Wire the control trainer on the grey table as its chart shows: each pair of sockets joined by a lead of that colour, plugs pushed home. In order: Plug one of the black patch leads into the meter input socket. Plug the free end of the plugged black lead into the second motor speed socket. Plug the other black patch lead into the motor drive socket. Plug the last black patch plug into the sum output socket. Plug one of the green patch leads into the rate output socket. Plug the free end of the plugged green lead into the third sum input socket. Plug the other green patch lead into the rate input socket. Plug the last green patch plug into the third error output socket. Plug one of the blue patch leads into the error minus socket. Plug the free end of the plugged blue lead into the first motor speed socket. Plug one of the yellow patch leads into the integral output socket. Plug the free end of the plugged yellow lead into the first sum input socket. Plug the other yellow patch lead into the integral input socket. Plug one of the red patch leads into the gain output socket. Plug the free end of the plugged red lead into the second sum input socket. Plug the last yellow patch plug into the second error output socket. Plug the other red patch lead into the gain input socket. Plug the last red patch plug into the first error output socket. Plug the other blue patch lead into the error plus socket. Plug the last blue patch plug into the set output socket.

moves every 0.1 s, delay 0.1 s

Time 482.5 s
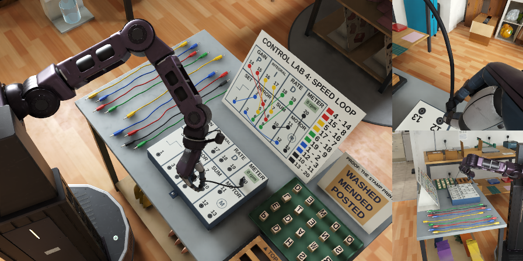C557 R502755371539585463427504432001t513530604i515549606m505538553r491536547l482535543e461690453

R512509475495500499500e511538491
R509509480496500499500e509535491
R505508487
R502508492499501499500
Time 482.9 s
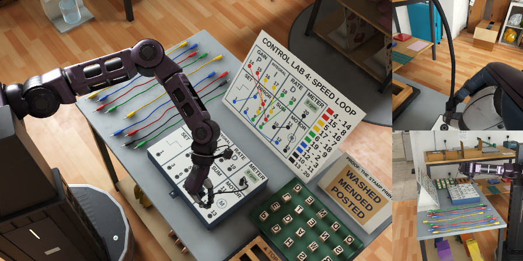C557 R507759361540582458427500432001t514530604i515549606m505538553r491536547l482535543e466705448

R501506497
R500504499499500500500
R499502500
hold
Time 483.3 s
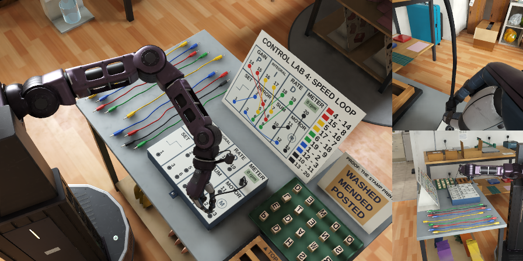C557 R508762360540581457426500432001t514530604i515549606m505538553r491536547l482535543e467709446

hold
hold
hold
Rt503513496i500485494
hold
